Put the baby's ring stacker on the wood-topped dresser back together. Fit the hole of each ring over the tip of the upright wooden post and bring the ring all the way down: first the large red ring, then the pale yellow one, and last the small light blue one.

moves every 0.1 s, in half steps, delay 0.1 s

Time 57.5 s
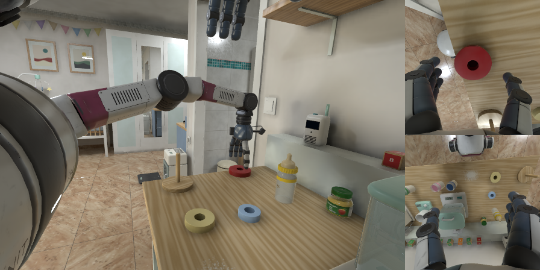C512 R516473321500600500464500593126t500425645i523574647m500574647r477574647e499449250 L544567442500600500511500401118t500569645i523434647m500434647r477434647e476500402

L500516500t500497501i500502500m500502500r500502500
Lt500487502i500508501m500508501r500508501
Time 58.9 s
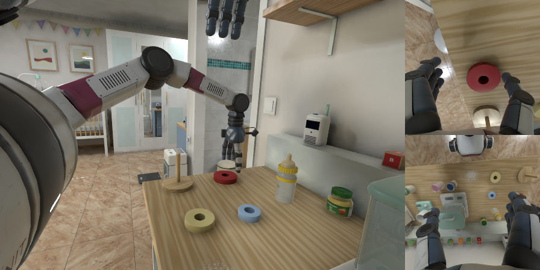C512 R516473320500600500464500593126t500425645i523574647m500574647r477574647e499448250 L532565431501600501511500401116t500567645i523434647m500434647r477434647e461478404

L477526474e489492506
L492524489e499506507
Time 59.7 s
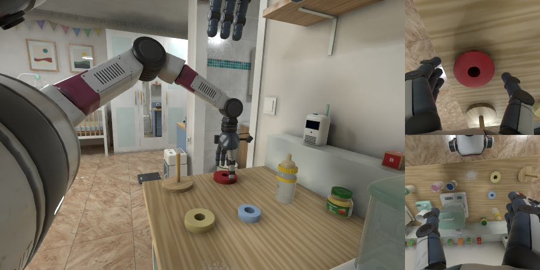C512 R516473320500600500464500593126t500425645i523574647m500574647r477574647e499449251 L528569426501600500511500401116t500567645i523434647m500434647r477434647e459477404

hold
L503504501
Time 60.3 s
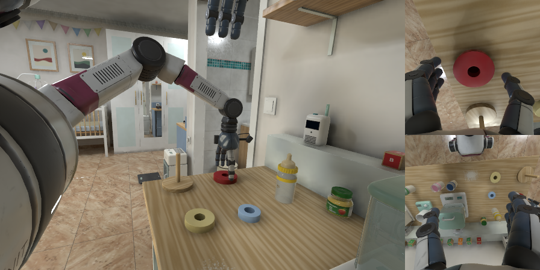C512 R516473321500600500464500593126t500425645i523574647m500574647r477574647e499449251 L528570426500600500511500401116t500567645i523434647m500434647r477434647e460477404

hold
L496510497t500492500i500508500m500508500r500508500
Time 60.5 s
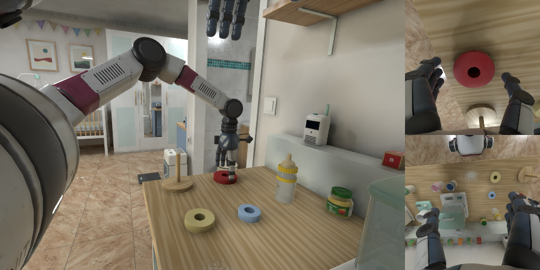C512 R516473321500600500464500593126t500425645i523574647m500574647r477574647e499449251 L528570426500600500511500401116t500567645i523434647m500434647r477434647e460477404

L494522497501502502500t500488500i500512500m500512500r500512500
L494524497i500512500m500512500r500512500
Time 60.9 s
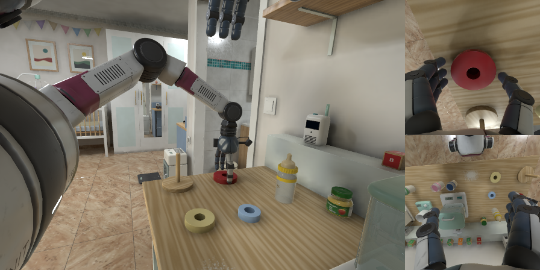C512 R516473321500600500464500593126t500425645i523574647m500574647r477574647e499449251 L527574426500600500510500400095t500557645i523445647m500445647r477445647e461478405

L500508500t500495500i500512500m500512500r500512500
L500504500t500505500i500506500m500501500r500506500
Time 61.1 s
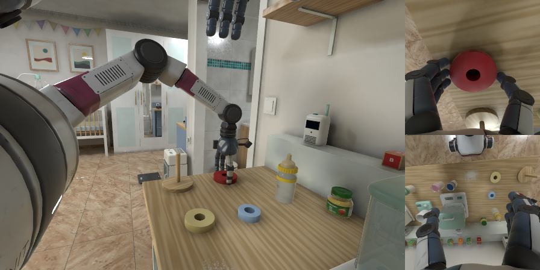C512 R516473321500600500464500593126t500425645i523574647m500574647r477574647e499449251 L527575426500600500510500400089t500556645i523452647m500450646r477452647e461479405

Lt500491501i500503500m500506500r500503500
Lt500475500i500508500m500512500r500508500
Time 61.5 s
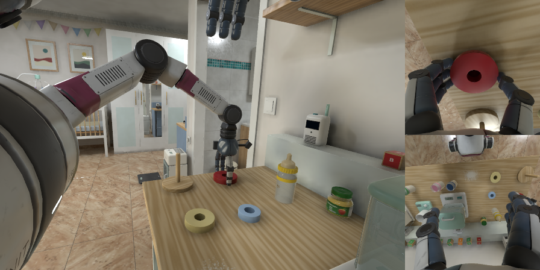C512 R516473321500600500464500593126t500425645i523574647m500574647r477574647e499449251 L527575426500600500510500400086t500554646i523458647m500451646r477456647e461479405

Lt500462493i500521497m500529497r500524497
hold
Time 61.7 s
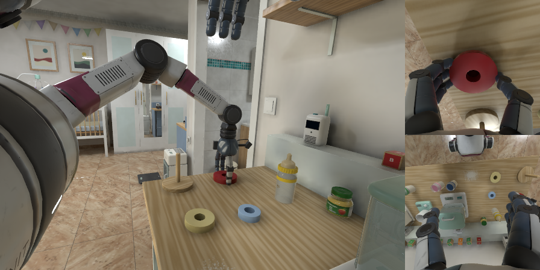C512 R516473321500600500464500593126t500425645i523574647m500574647r477574647e499449251 L527575426500600500510500400084t500553646i523458647m500451646r477456647e461479405

hold
hold
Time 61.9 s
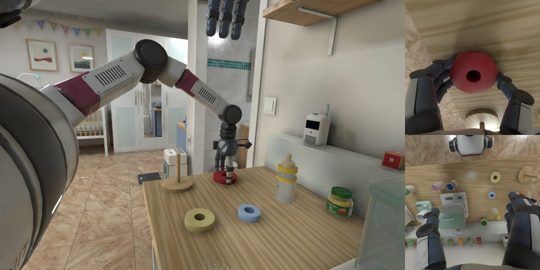C512 R516473321500600500464500593126t500425645i523574647m500574647r477574647e499449251 L527575426500600500510501400084t500553645i523459647m500452647r477457647e461479405

hold
L499496498
hold
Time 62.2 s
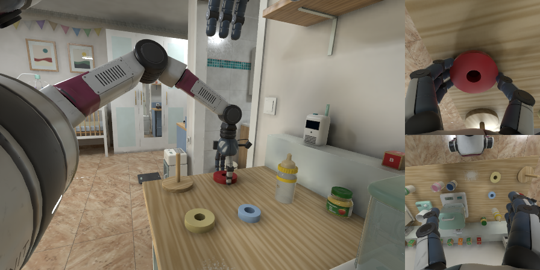C512 R516473321500600500464500593126t500425645i523574647m500574647r477574647e499449251 L527575426500600500510501400084t500553645i523459647m500452647r477458647e461478405

hold
hold
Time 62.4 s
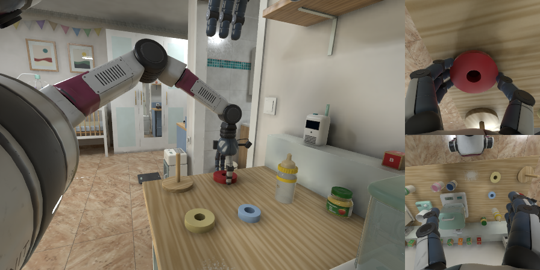C512 R516473321500600500464500593126t500425645i523574647m500574647r477574647e499449251 L527575425500600500510500400084t500554645i523459647m500452647r477458647e461478404

L498478501
L496452500
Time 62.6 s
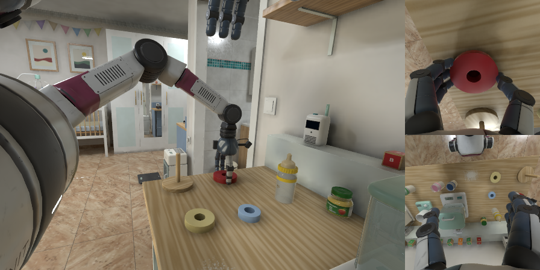C512 R516473321500600500464500593126t500425645i523574647m500574647r477574647e500449251 L527575425499600500510500400084t500554645i523459647m500452647r477458647e460478404

L487424496
L476410492e458454493
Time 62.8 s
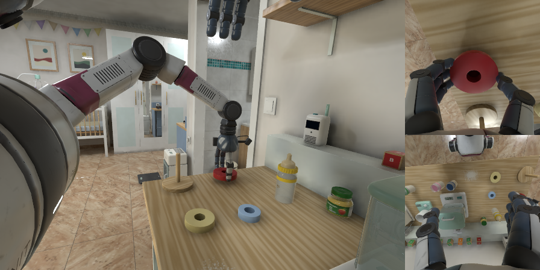C512 R516473321500600500464500593126t500425645i523574647m500574647r477574647e499449251 L526568425500600500510500400084t500554645i523459647m500452647r477458647e457473403

L461408486e443448494
L445418481498498501500
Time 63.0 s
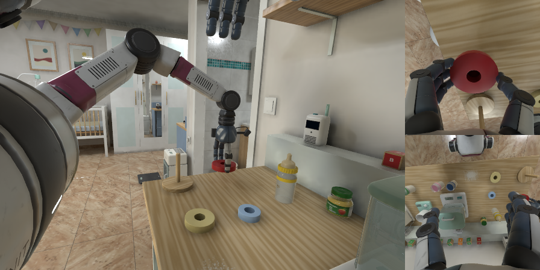C512 R516473321500600500464500593126t500425645i523574647m500574647r477574647e499448250 L523558424500600501510501400084t500554645i523459647m500452647r477458647e451468403

L429432476
L421446474e414454495
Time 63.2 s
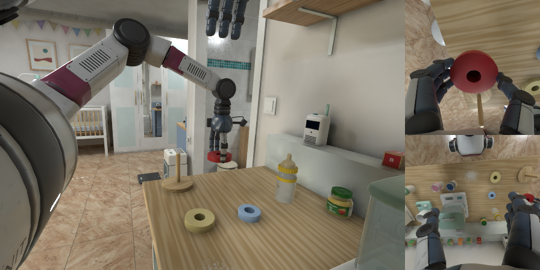C512 R516473321500600500464500593126t500425645i523574647m500574647r477574647e499448250 L517550422500600500511500401084t500554645i523459647m500452647r477458647e443462401

L425464474e408492530
L436478477e402552581
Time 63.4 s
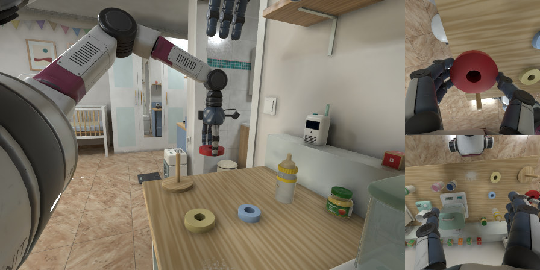C512 R516473320500600500464500593126t500425645i523574647m500574647r477574647e499448250 L509545419500600500511500401084t500554645i523459647m500452647r477458647e433460404

L446484483e410584595
L443482487e419592583
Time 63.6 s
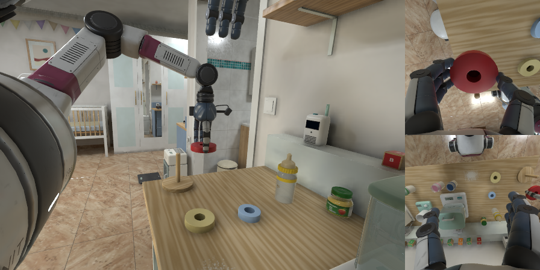C512 R516473320500600500464500593126t500425645i523574647m500574647r477574647e500449250 L502543417500600500510500401084t500554645i523459647m500452647r477458647e423468414

L430478478e421596569
L423480475e427592554
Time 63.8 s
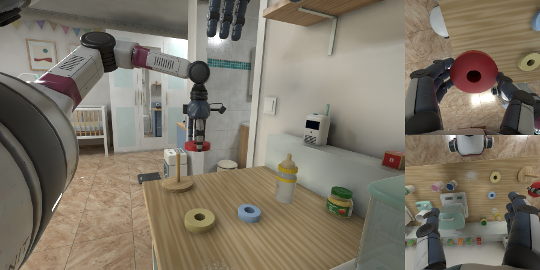C512 R516473321500600500464500593126t500425645i523574647m500574647r477574647e499448250 L496541415500600500510500401084t500554645i523459647m500452647r477458647e414478421

L433490481e445578538
L454500486e463556524
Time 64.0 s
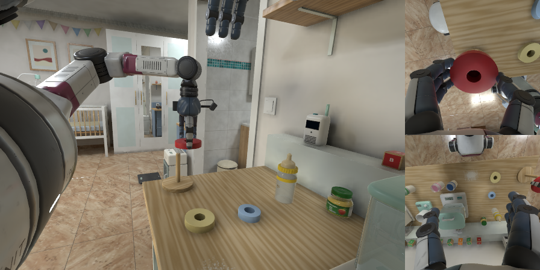C512 R516473321500600500464500593126t500425645i523574647m500574647r477574647e499448250 L488539413501600500510500401084t500554645i523459647m500452647r477458647e408486425

L474512489e485538515
L488516495
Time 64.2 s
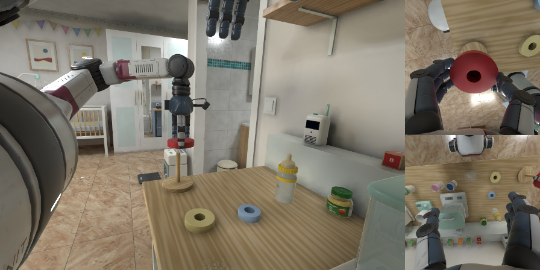C512 R516473321500600500464500593126t500425645i523574647m500574647r477574647e499448250 L484539411501600500511500401084t500554645i523459647m500452647r477458647e406491427

L497512499498500501500
hold
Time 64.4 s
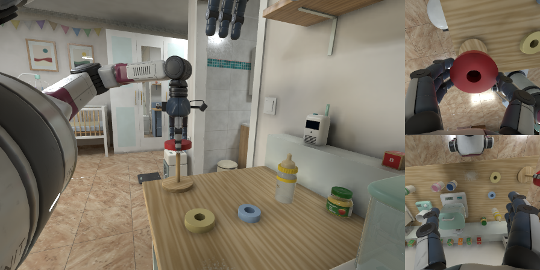C512 R516473321500600500464500593126t500425645i523574647m500574647r477574647e499448250 L483541411500600500511500401084t500554645i523459647m500452647r477458647e406492427

hold
hold
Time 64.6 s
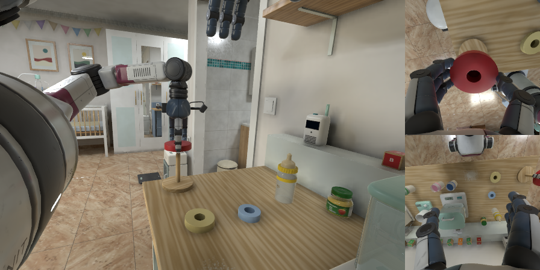C512 R516473321500600500464500593126t500425645i523574647m500574647r477574647e499448250 L483541411500600500511500401084t500554645i523459647m500452647r477458647e406492427

L503514501e505512504
L507532501e509524509
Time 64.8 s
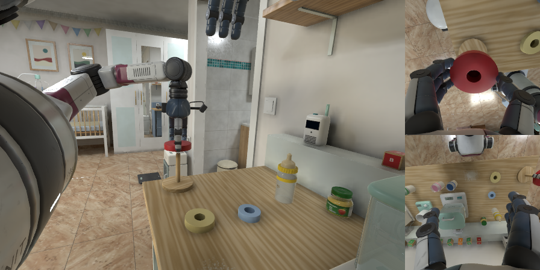C512 R516473321500600500464500593126t500425645i523574647m500574647r477574647e499448250 L483541411500600500511500401084t500554645i523459647m500452647r477458647e406493428

L505546502e508534511
L502554499e504538512
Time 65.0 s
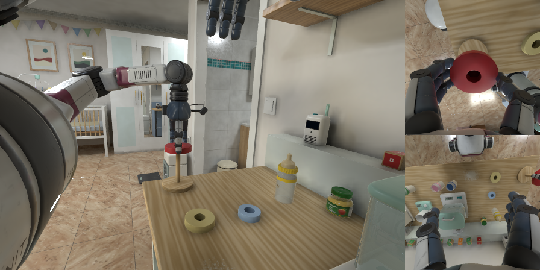C512 R516473321500600500464500593126t500425645i523574647m500574647r477574647e499448250 L484545411500600499511500401084t500554645i523459647m500452647r477458647e407496429

L499568498e500546513
L500582500e499544512
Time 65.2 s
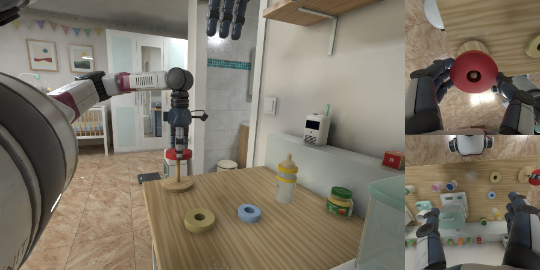C512 R516473321500600500464500593126t500425645i523574647m500574647r477574647e499448250 L484552411500600500510500401084t500554645i523459647m500452647r477458647e407501430

L499584503
L498576501
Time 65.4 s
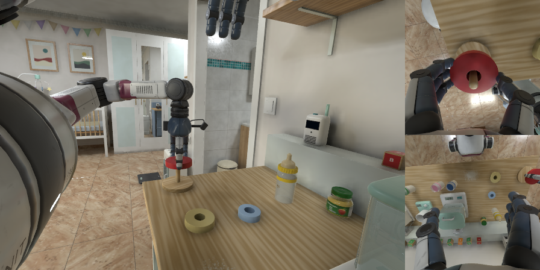C512 R516473321500600500464500593126t500425645i523574647m500574647r477574647e499448250 L484561411499600499511499401084t500554645i523459647m500452647r477458647e407504431

L499556498
L499538498
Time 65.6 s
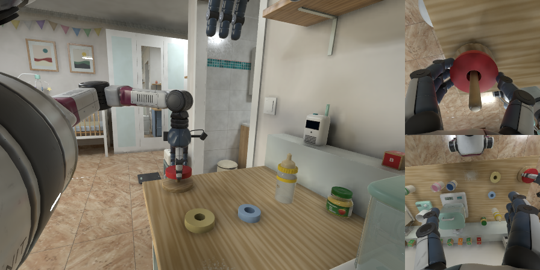C512 R516473321500600500464500593126t500425645i523574647m500574647r477574647e499448250 L484568411499600499511499401084t500554645i523459647m500452647r477458647e407506431

L500520500
hold
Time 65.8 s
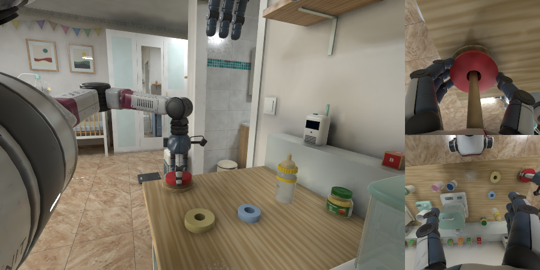C512 R516473321500600500464500593126t500425645i523574647m500574647r477574647e499448250 L484572411500600499511499401084t500554645i523459647m500452647r477458647e407506431

hold
hold
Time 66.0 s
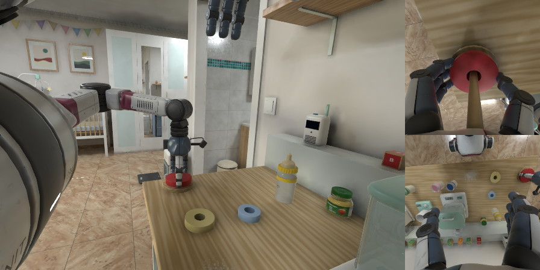C512 R516473321500600500464500593126t500425645i523574647m500574647r477574647e499448250 L484572411500600500511500401084t500554645i523459647m500452647r477458647e407506431

L500502500t500470498i500514498m500520498r500517498
Lt500490501i500505500m500507500r500506500
Lt500501500i500499500m500499500r500499500
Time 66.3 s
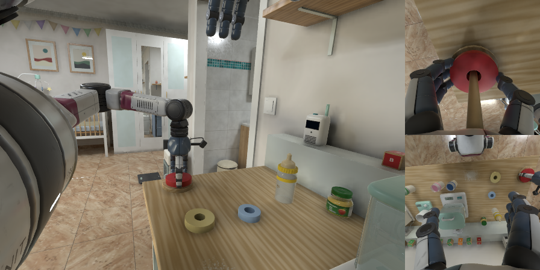C512 R516473321500600500464500593126t500425645i523574647m500574647r477574647e499448250 L484572411500600500511500401085t500554645i523459647m500452647r477457647e407506431

L500500500t500502500i500498500m500498500r500498500
L500498500t500503500i500497500m500497500r500497500
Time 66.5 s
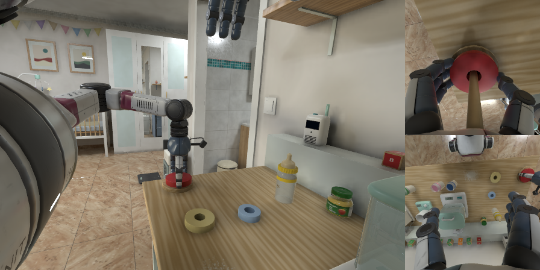C512 R516473321500600500464500593126t500425645i523574647m500574647r477574647e499448250 L484572411500600500511500401088t500556644i523458647m500450646r477456647e407506431

L500492500t500503500i500496500m500496500r500496500
L500474500t500509500i500484500m500489500r500486500
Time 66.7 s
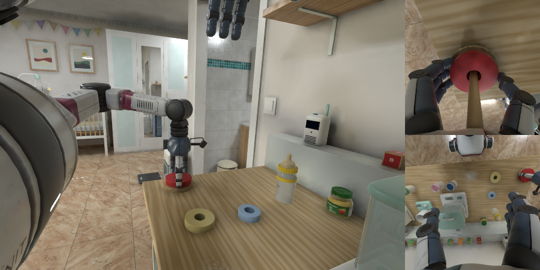C512 R516473321500600500464500593126t500425645i523574647m500574647r477574647e499448250 L484571411500600500511500401091t500557645i523456647m500449647r477454647e407506431

L502454499t500505500m500492500
L503426494t500502500i500489500m500496500r500490500
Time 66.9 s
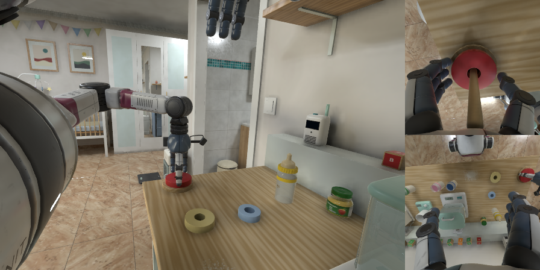C512 R516473321500600500464500593126t500425645i523574647m500574647r477574647e499448250 L484567411500600499511499401102t500562645i523446647m500442647r477445647e407505431

L504406487t500498500
L508398473
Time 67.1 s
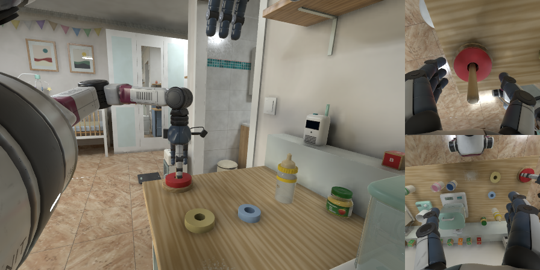C512 R516473321500600500464500593126t500425645i523574647m500574647r477574647e499448250 L484557410500600500511500401102t500561645i523442647m500442647r477442647e407502430

L514404459e528450488
L524424438e544446484
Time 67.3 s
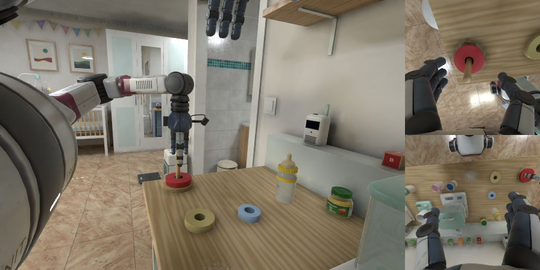C512 R516473321500600500464500593126t500425645i523574647m500574647r477574647e499448250 L486546406500600500511500401100t500560645i523442647m500442647r477442647e410496429

L530448419e552446482
L535480407
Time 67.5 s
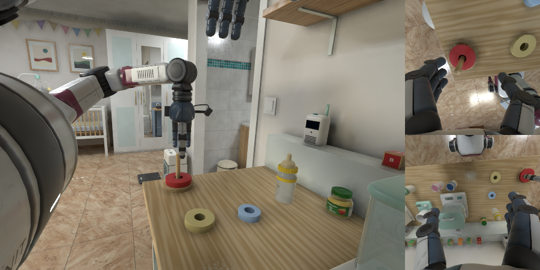C512 R516473321500600500464500593126t500425645i523574647m500574647r477574647e499449251 L489541397500600500511500401100t500560645i523442647m500442647r477442647e415491427

L537506402500500500500
L536526400
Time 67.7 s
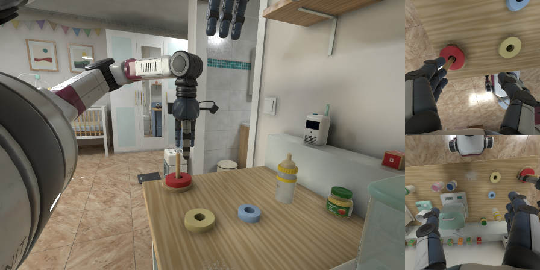C512 R516473321500600500464500593126t500425645i523574647m500574647r477574647e499448250 L492541387500600501511501401100t500560645i523442647m500442647r477442647e422485424

L537538402e576470472
L533550408e576480472
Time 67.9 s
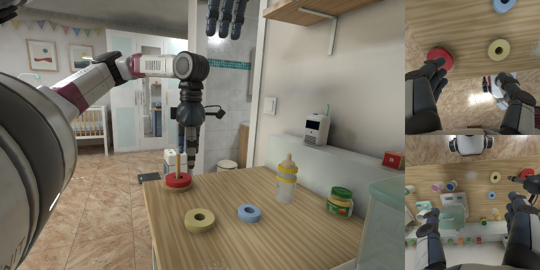C512 R516473321500600500464500593126t500425645i523574647m500574647r477574647e499448250 L496544377499600501511501401100t500560645i523442647m500442647r477442647e431481421

L531562416e577490471
L524574433e573506475
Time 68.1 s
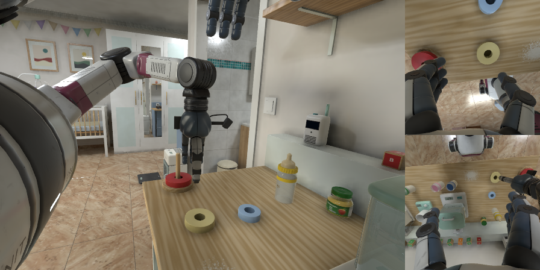C512 R516473321500600500464500593126t500425645i523574647m500574647r477574647e499448250 L499550368499600501511501401100t500560645i523442647m500442647r477442647e439479417

L520582451
L510578472
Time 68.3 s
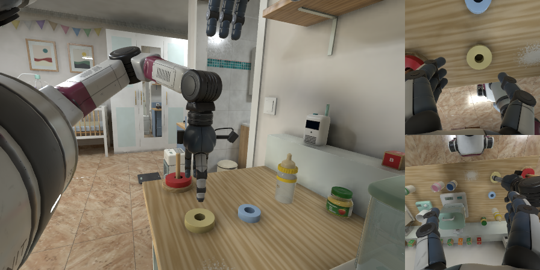C512 R516473321500600500464500593126t500425645i523574647m500574647r477574647e499449251 L502559362499600501511501401100t500560645i523442647m500442647r477442647e446481415

L505568484
L501550493
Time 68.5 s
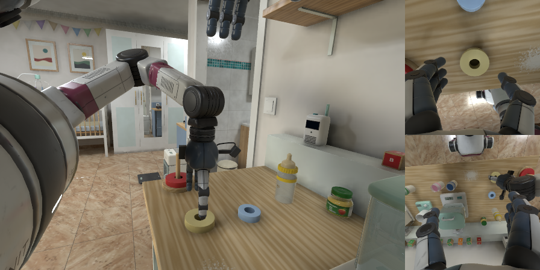C512 R516473321500600500464500593126t500425645i523574647m500574647r477574647e499449250 L502566360499600500511500401100t500560645i523442647m500442647r477442647e450482414

L502532499
L500516500
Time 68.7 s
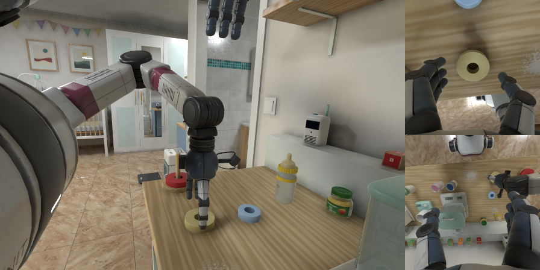C512 R516473321500600500464500593126t500425645i523574647m500574647r477574647e499449250 L502569360500600500511500401100t500560645i523442647m500442647r477442647e451483414

hold
hold
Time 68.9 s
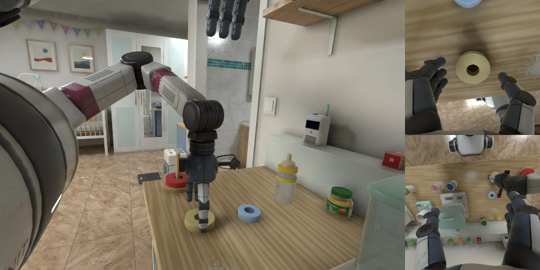C512 R516473321500600500464500593126t500425645i523574647m500574647r477574647e499449250 L502570360500600500511500401100t500560645i523442647m500442647r477442647e451483414

hold
L501512502t500495500i500503500m500504500r500503500e503512505
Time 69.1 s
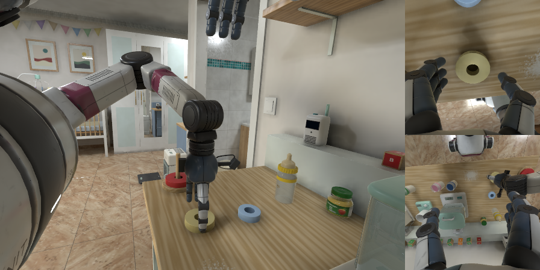C512 R516473321500600500464500593126t500425645i523574647m500574647r477574647e499449250 L502570360500600500511500401100t500560645i523442647m500442647r477442647e451483414

L500522500t500487500i500511500m500512500r500511500
L500524500m500512500
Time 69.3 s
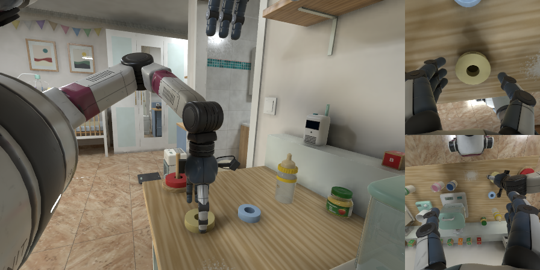C512 R516473321500600500464500593126t500425645i523574647m500574647r477574647e499449250 L502572360500600500511500401093t500556645i523445647m500446647r477445647e452485415

L500520500i500511500m500512500r500511500
L500512500t500495500i500511500m500512500r500511500
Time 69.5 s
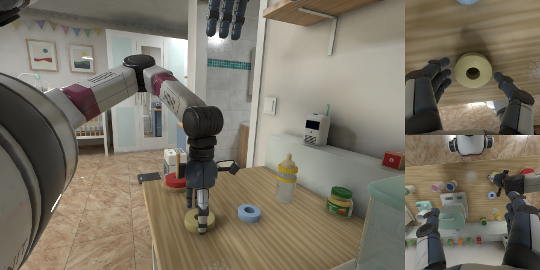C512 R516473321500600500464500593126t500425645i523574647m500574647r477574647e499449250 L502575360500600500511500401078t500549645i523453647m500454647r477452647e453486415

L500506500t500496500i500511500m500512500r500511500
Lt500495500i500512500m500512500r500511500
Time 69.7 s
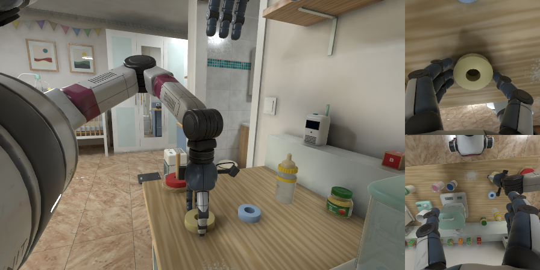C512 R516473321500600500464500593126t500425645i523574647m500574647r477574647e499449250 L502575360500600500511500401072t500548645i523459647m500459647r477458647e453486415

Lt500506500i500511500m500498500r500512500
Lt500490500i500504499m500505499r500504499
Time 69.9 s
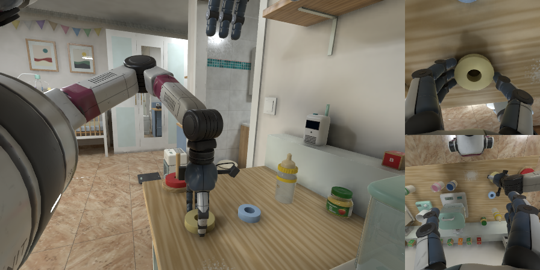C512 R516473321500600500464500593126t500425645i523574647m500574647r477574647e499449250 L502575360500600500511500401071t500549645i523465647m500460647r477464647e453486415

Lt500475497i500508498m500512498r500508498
Lt500462493i500511497m500519497r500510497
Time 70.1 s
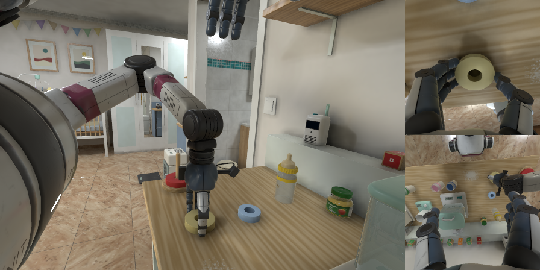C512 R516473321500600500464500593126t500425645i523574647m500574647r477574647e499449250 L502575360500600500511500401069t500547645i523466646m500460646r477466647e453486415

Lt500466493i500513497m500519497r500512497
Lt500464491i500519496m500526495r500518496
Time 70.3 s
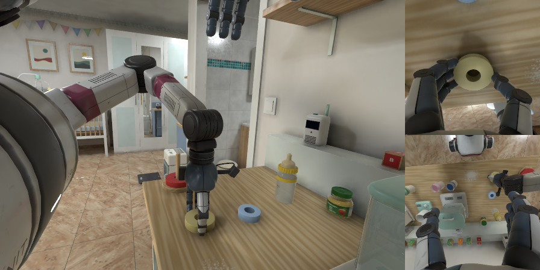C512 R516473321500600500464500593126t500425645i523574647m500574647r477574647e499449250 L502575360500600500511500401067t500544645i523466646m500460647r477466646e453486415

Li500520495m500527495
hold
L499486503
